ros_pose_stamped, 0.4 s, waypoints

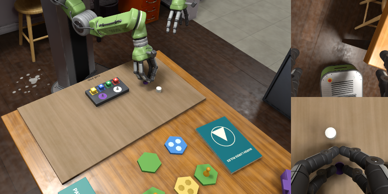R 560 -275 51, 39 -16 -91, -39 -92 0, 0, tips 18 -7 147, 18 7 147, -18 12 147, -18 -13 147. L 519 111 99, 19 -16 -97, -6 -99 16, 126, tips 18 74 147, 18 -74 147, -18 -74 147, -18 74 147. Camera 929 -1076 832, -29 64 -71, 87 49 7
right_pose: {position: {x: 0.5600, y: -0.2750, z: 0.0512}, orientation: {x: 0.957, y: -0.193, z: 0.212, w: 0.043}}
right_gripper: {position: 0.0000}
right_thumb: {thumb_x: 0.0184, thumb_y: -0.0067, thumb_z: 0.1470}
right_index: {index_x: 0.0184, index_y: 0.0068, index_z: 0.1474}
right_middle: {middle_x: -0.0184, middle_y: 0.0122, middle_z: 0.1475}
right_ring: {ring_x: -0.0184, ring_y: -0.0129, ring_z: 0.1474}
left_pose: {position: {x: 0.5194, y: 0.1114, z: 0.0989}, orientation: {x: 0.992, y: -0.024, z: 0.097, w: 0.081}}
left_gripper: {position: 0.1261}
left_thumb: {thumb_x: 0.0184, thumb_y: 0.0740, thumb_z: 0.1466}
left_index: {index_x: 0.0184, index_y: -0.0741, index_z: 0.1465}
left_middle: {middle_x: -0.0184, middle_y: -0.0741, middle_z: 0.1465}
left_ring: {ring_x: -0.0184, ring_y: 0.0741, ring_z: 0.1465}

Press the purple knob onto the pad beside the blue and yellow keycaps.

right_pose: {position: {x: 0.5403, y: -0.3134, z: 0.0873}, orientation: {x: 0.957, y: -0.193, z: 0.213, w: 0.043}}
right_thumb: {thumb_x: 0.0184, thumb_y: -0.0047, thumb_z: 0.1451}
right_index: {index_x: 0.0184, index_y: 0.0037, index_z: 0.1450}
right_middle: {middle_x: -0.0184, middle_y: 0.0052, middle_z: 0.1445}
right_ring: {ring_x: -0.0184, ring_y: -0.0049, ring_z: 0.1444}
left_pose: {position: {x: 0.5191, y: 0.1111, z: 0.0992}, orientation: {x: 0.992, y: -0.025, z: 0.097, w: 0.080}}
